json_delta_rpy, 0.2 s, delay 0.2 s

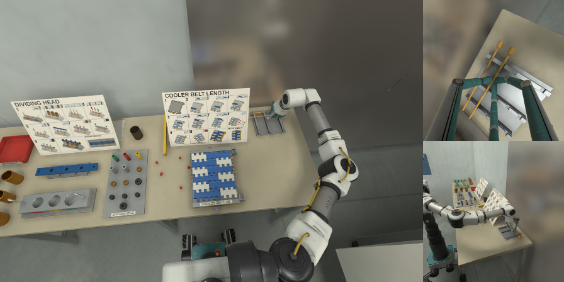R 751 -430 28, 37 1 -93, -93 -3 -37, 3, tips 0 -9 200, 5 5 199, -6 5 199. Base. Head -6 60. Camera 70 -17 994, 49 -4 -87, -10 -99 -1

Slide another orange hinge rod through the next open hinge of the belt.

{"arm": {"position": {"x": -39.8, "y": 0.1, "z": 4.5}, "grip": 0.00}}
